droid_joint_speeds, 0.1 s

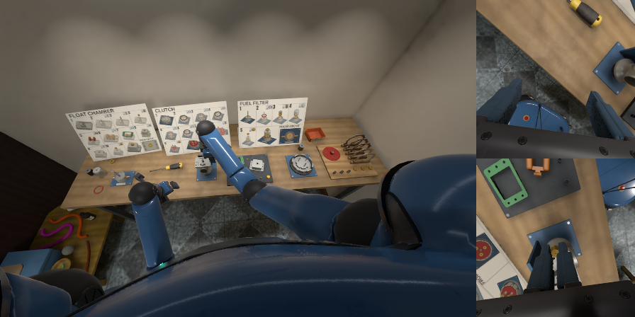R joints -26 31 77 0 -108 -46, 559 21 167, 0 0 -100, -95 30 0, 11. L joints 6 -12 132 0 -99 -160, 418 250 174, 37 4 -93, 40 -91 12, 94. Torso joints 791. Base. Camera 99 -14 864, 53 -11 -84, -21 -98 0

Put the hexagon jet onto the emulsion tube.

[-0.18, 0.43, -0.66, -0.03, 0.19, 0.77, 1.00, -0.01, 0.00, 0.00, 0.00, 0.00, 0.00, 0.00, 0.000, 0.000, 0.000, 0.00]
